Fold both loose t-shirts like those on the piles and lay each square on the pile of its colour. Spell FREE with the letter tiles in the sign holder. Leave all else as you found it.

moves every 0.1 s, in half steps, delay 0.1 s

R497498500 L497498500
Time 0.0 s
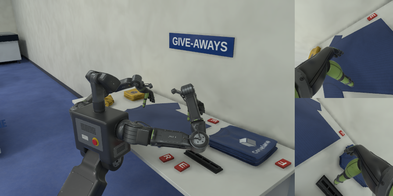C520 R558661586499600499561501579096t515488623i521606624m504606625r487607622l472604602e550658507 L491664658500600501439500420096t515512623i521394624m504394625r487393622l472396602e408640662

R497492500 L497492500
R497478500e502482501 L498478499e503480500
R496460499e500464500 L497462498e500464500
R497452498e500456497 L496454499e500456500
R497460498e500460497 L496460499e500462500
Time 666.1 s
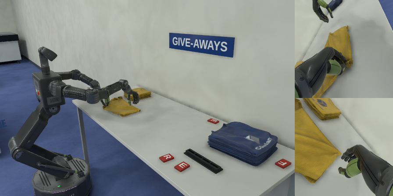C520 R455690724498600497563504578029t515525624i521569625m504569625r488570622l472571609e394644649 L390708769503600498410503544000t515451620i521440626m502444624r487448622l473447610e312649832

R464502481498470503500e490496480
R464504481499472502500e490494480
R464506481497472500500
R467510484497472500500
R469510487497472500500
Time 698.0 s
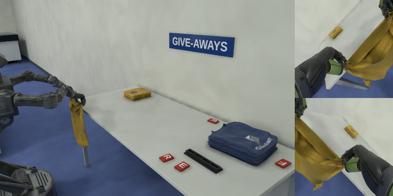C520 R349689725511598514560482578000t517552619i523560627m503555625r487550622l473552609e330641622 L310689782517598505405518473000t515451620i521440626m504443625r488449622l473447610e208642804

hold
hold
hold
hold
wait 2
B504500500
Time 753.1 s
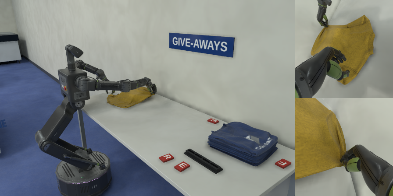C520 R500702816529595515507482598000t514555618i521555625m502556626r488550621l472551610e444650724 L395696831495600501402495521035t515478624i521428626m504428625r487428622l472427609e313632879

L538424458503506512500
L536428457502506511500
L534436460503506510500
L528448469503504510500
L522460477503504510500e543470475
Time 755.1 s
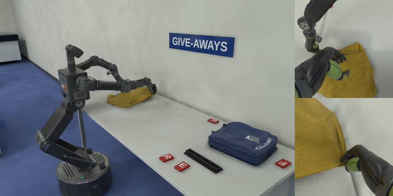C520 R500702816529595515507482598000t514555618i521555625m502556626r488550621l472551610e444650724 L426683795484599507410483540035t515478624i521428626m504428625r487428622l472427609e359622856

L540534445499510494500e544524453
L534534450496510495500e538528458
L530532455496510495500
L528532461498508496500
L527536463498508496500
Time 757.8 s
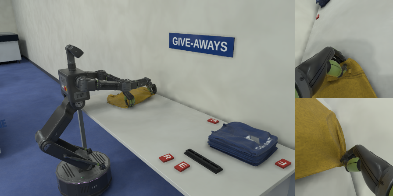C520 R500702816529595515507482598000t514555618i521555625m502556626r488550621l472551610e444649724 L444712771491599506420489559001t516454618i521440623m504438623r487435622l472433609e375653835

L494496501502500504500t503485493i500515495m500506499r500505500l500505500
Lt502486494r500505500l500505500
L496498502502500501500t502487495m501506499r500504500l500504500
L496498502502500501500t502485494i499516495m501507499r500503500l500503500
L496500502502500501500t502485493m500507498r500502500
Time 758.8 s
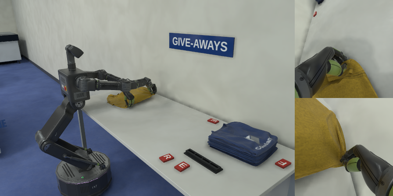C520 R500701816529595515507482598000t514555618i521555625m502556626r488550621l472551610e444649724 L444711772487599510421484559000t516453619i524441625m504444623r487446622l472444609e376652833

L496502502502500501500i497526488m501510496
Lt506471482i498527488
Lt506471481i498528487m501511495r500501500l500501500
Lr500501500
Lt505470481m500512495l500501500
Lr500501500
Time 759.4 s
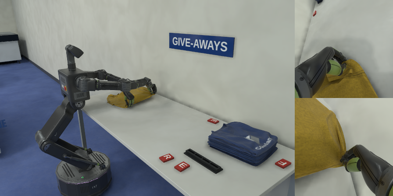C520 R500702816529595515507482598000t514555618i521555625m502556626r488550621l472551610e444649724 L444711772486599510421483558000t516452620i522440626m504444624r487448622l472446609e376652833

R497496500 Li497528487
R496488502498500499500 L495494504500502500500t506470480i497529487m502512494r500501500l500501500
R495480504 L494484505498504499500t506469480r500501500
R494472505498498499500 L492470507497504498500l501501500
R492468507498498499500 L490464507498504496500i497530486r500501500l501501500
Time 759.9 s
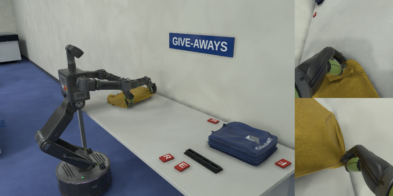C520 R500699816529595514507483598000t514555618i521555625m502556626r488550621l472551610e444648724 L443709772487599509422484560000t516452620i523440626m504444625r487449622l472447609e376651834

R491466508 L490464510500506497500m501513494r500501500l500501500
R491470508497498498500 L490464510498506499500t506468479l500501500
R490472510 L489466512497506498500r500501500
R488472513498498496500 L487470515496506495500i497531485m501513493l500501500
R487474515 L485470521496508495500
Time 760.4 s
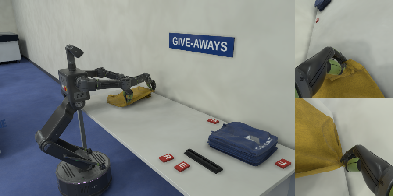C520 R499692819530594513505485599000t514555618i521555625m502556626r488550621l472551610e444644725 L441700775490599508424487564000t515452620i522440627m504445625r487450622l472449609e374648839

R485474517500498497500 L481470523495508496500
R485474521498498496500 L479474525495508496500
R482478521498496496500 L479478525496508495500
R482484521498498496500 L479482525496508495500e477494531
R485486521498498496500 L478484526495508496500
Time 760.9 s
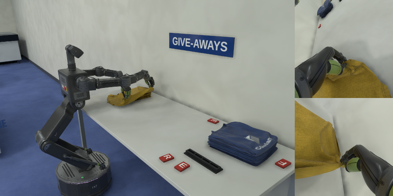C520 R496686824533594513502486599000t514555618i521555625m502556626r488550621l472551610e444640728 L437694781495600505429493570000t516452621i523440627m505444625r487450622l472449609e369647847

R482486524497498498500 L479484529495510496500
R481488523497500498500 L479486529495510496500
R481490523497500498500 L479490529495510496500
R481492523498498496500 L479494529495508496500
R482496524498498496500 L477496528494508495500
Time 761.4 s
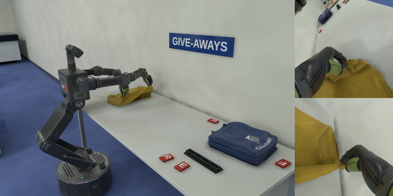C520 R492683830535593510501489599000t514555618i521555625m502556626r488550621l472551610e442638733 L432691789499600501435499576000t516452621i523440627m506444625r487451622l472449609e362647855

R482498524495498496500e487492528 L477500528494510495500
R481502523e488492526 L479504529494510495500
R481504523498500496500 L480504527494508495500
R482506521498500496500 L481506526494508495500
R482506521498498496500 L481508529494510495500
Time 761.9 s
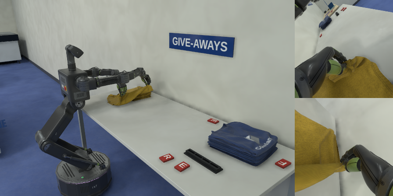C520 R488684836538592508499492600000t514555618i521555625m502556626r488550621l472551610e440636739 L426692796504600495442506581000t516452621i523440627m506444625r487451622l472449609e353652862

R482510521498498496500 L479512529494510495500
R481516523496498495500 L479518529492512494500
R483518520496498495500 L480522527489512495500
R484520518498498496500 L481524526491510496500
R488520513498498496500 L485526521492510497500e475522507
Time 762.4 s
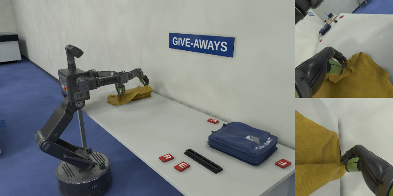C520 R484688842542591506497494600000t514555618i521555625m502556626r488550621l472551610e438638745 L421697804508599486451516586000t516452621i523440627m506444625r487451622l472449609e344659867

R490518510498500496500 L488528516495508496500e483518503
R492516507 L492528511497506498500
R492514504498500499500 L492522507497506498500
R494506501 L495512504
L499504502500502500500
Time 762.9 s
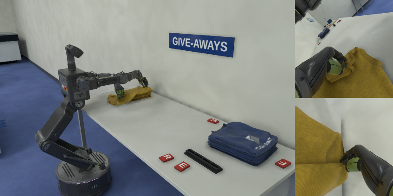C520 R482694845543590505497496600000t514555618i521555625m502556626r488550621l472551610e436640749 L419704807509598481457521588000t516452621i523440627m506444625r487451622l472449609e339664868

hold
hold
L498496496
hold
hold
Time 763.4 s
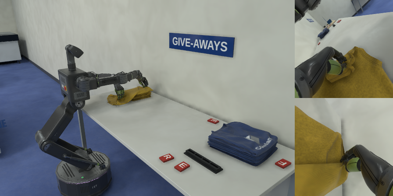C520 R482693845544590505497496600000t514555618i521555625m502556626r488550621l472551610e435640749 L419704807509598481458521588000t516452621i523440627m506444625r487451622l472449609e339665868

hold
R498504499 L496508502503500502500
R498508499t506525483i498476488 L494516508508500503500i496531485
R497506500t505516491i498482492m503489495r500501500l500502500 L494514508508500503500t503477487i497525489m499510495r500499500l500498500
R496500502t502496502i499495498m502498498r499507501l498508500 L494506505506500502500t500498498i498511495m499502498r500493500l499494500
R496498502t501481506i501502500m502503499r500509500l500507500 L495500504506500502500t499513503i499502498m499496499r500490500l500490500
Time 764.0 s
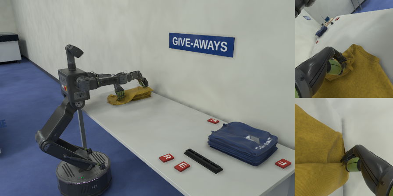C520 R482695846544590505497496600000t514554618i518558626m502556626r488551621l472552609e435641750 L418707809507599485457516589000t515452621i521440627m504445625r487450622l472448609e339664868

R496498502t501478506i501501499m501505499r500509500l499508500 L496498502508500503500t500516504i500500498m500495500r501492499
R498498503t501474506i501505500m501507499r500507500l501507500 L497500500508500503500t500517503i500496499m500493500r500492500l500492500
R500498503t500488502m500505500r500505500l501506500 L497500500505500504500t500511502i500493501m500493501r500493500l500493500
R499498504t500495500i501505500m500505500r500505500l501506500 L496498505505500504500t500505500r500494500l500494500
R496498505i500504500r500504500 L495498506508500503500i500497500
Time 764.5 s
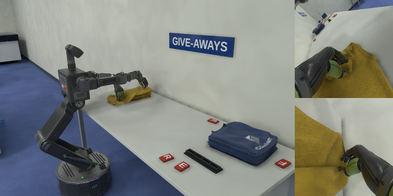C520 R482695847543590505497496600020t515528625i521562626m504563625r488563621l472564610e434642752 L417707810504599491457510590021t515472625i521436625m504436625r487436622l472435609e339663868

R495498506l500503500 L493498510508498503500
R496496505 L489498512506498502500l500499500
R494496508 L484498518506498502500
R494496508t499499500l500501500 L483498523505498504500m500499500r500499500
R495494506 L484498525505496504500
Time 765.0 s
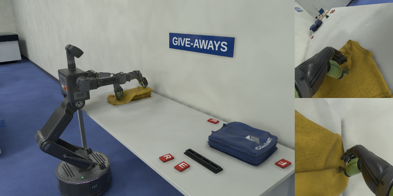C520 R481695850543590505497496600023t516528624i521566625m504566625r487566622l472568610e432642755 L414707815502600497455503589023t515472624i521434625m504434626r488434621l472432609e338661869

R498492503t500498500i500502500m500501500r500502500l500501500 L484496525506496502500t500502500i500499500m500498499r500499500l500498500
R496482499502506501500l500501500 L487484528504492501500r500499500e481484513
R492468494499510504500t500498500i500502500m500502500r500502500l500502500 L489468532502486501500t500502500i500498500m500498500r500498500l501498500e475476517
R490452490501512506500 L496450536500482500500e479472515
R485440489501512506500t500498500i500502500m500502500r500502500l500502500 L502436541500482500500t500502500i500498500r500498500l500498500e483468513
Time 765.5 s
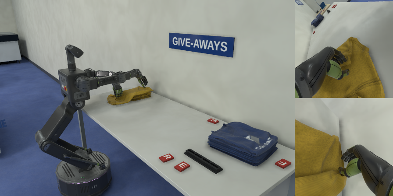C520 R480690851542591502502497600027t515526624i521568625m504568625r487568622l472570610e431640756 L411703823500600500448500585027t515474624i521433625m504432625r488432621l473430609e333657873

R483438485500512507500i500501500r500501500 L505434544500484500500m500499500
R481444481500512507500i500501500r500501500 L507436545502484501500
R478454476498510509500m500501500e508462479 L506444549502480504500i500499500
R473460470497508510500l500501500 L507452552502474504500m500499500l500499500
R462462460496506512500 L509456556502474504500
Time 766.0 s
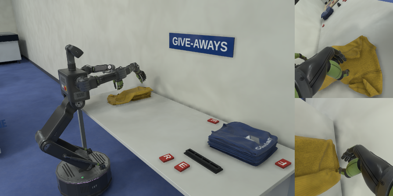C520 R475677846536593498512497599030t515524624i521569626m504569625r487570622l472572610e433630751 L413687836499600500433499575030t515476624i521431625m504431625r488430622l472428609e328649875

R453464448495506514500t500499500i500501500r500501500 L509456562503474502500t500501500r500499500
R449464438495508514500 L510456564503474502500
R444466431495508514500m500501500e516462437 L511458565502474504500i500499500
R439468428495506514500e513462438 L513460567502474504500
R438470425495506514500l500501500e512468437 L513462567502474504500m500499500l500499500
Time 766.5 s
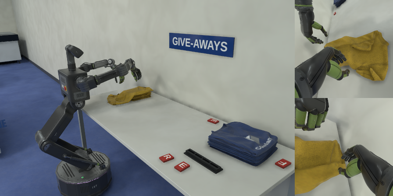C520 R462668831525597492519503598032t515524624i521570626m504570625r487571622l472572609e438619737 L415676854496600501417496556032t515476624i521430625m504430625r488429622l472427609e326643877

R442472427495506514500e508474442 L513464564505474504500
R442476430495506514500t500499500e505478446 L512468561505474504500t500501500r500499500
R447478437495508514500e503482452 L513470554503474502500
R453480443495508514500i500501500m500501500r500501500l500501500e501486458 L510472547503472502500i500499500
R463484453495506514500e500492470 L507478538505472504500
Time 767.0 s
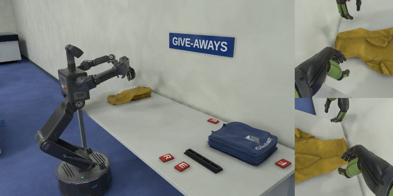C520 R446661813513598487525509596033t515523624i521570626m504571625r487571622l472573609e440612720 L418667871492600502406492534033t515477624i521429625m504429625r488428622l472427609e328637876

R473486465495506514500e500494480 L504484528502476504500
R484490481 L504488515502486501500
hold
R498500499499500502500
L497498498500500500500
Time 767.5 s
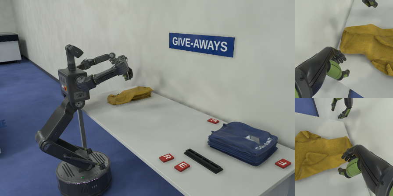C520 R441659807505599485528513595034t515523624i521571626m504572625r487572622l472574609e440610715 L419664876490599502402490520034t515477624i521429625m504429625r488428622l472427609e329634875

R497500498500498500500t500501500i500499500r500499500l500498500
R486514495502488501500m500498500
R476530492503478502500m501500500r500497500l500497500 L500498497
R468544489503474502500t501506499i500496499m500498500r500498500
R461554489503472502500t500503500i500497500m500497500r500497500l500498500
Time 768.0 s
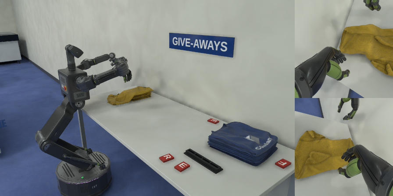C520 R438664807505599486517513598032t515524624i521570625m504571625r487570622l472571610e441613714 L419665877490599502402490520034t515477624i521429625m504429625r488428622l472427609e329634876

R457560488503472502500t501509498i500495499m500497499
R454564488503472502500t500501500i500498500m500496500r500497500l500498500e509534492
R454566488503474502500t500506499i500497500m500498500e508534496
R457566488503474502500t499499501m500497500r500498500l500497500e509540494
R461566489503472502500t500506498i500496499e507538500
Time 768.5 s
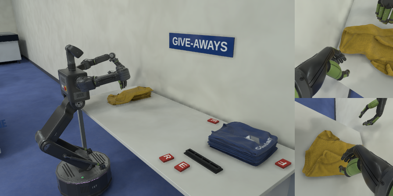C520 R426681804506599490491510599019t515532623i521565625m504566625r487566622l472569610e444622711 L419664877490599502402490520034t515477624i521429625m504429625r488428622l472427609e329634876

R463566490502472504500t500500501i500498500m500497500r500497500l500497500
R466566492502476504500t501506499i500497500m500499500
R469568492499478504500t500499502i500498501m500496501r500496500l500496500
R473562493499476504500t500505499i500497500m500498500
R481556496499478504500t501517494i499491497m500494498
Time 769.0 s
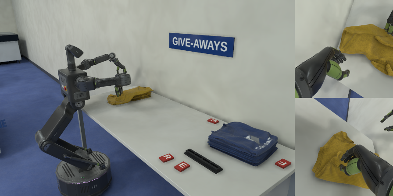C520 R417700802505600492468509594012t516534624i521561625m504562626r487562622l472564610e446633712 L419665876490599502402490520034t515477624i521429625m504429625r488428622l472427609e329634876

R491546496500488503500t499498501i500501500m500499500
R497536498i500503501
R500526497500500500500t499490503
R500518497
R502508494
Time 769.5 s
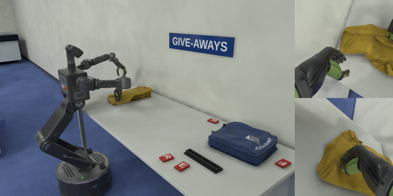C520 R415711801503600492460509591011t515534625i521560625m504560625r487561622l472563610e446641714 L419665876490599502402490520034t515477624i521429625m504429625r488428622l472427609e329634876

R504500491e502492491
R509498484
R514498478
R515498473
R516498472
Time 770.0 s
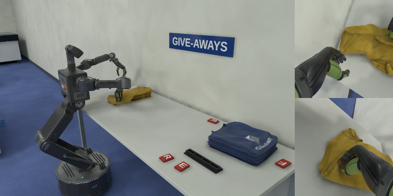C520 R417711798503600492460508591012t515533624i521560625m504560625r487561622l472563610e446641711 L419665877490599502402490520034t515477624i521429625m504429625r488428622l472427609e329634875

R517498473
R515498476
R509500482
R507498488
R503486492
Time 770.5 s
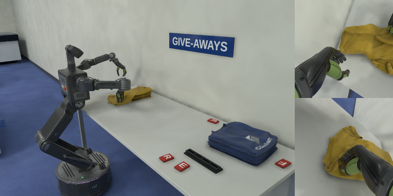C520 R421711792503600492460508591012t515533624i521560625m504560625r487561622l472563610e446641704 L419665876490599502402490520034t515477624i521429625m504429625r488428622l472427609e330634875

R501470498
R500456500
R499446502t500498500i500502500m500502500r500502500l500503500
R500440510498504499500e500466507
R498436523498510499500t500496500i500504500m500504500r500504500l500504500e499460524
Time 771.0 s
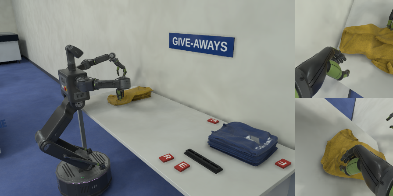C520 R422702792503600492460509591014t514532624i521561625m504561625r487562622l472564610e446638702 L419665876490599502402490520034t515477624i521429625m504429625r488428622l472427609e330634875

R496432539496512499500e500460537
R495430551496510499500t501496500i500504500m500504500r500504500l500504500e498460550
R493432557496512499500m500503500r500503500e495462558
R491434556498512499500t500496500i500504500m500504500r500504500l500504500e491464560
R493446547498512499500r500503500e489468552
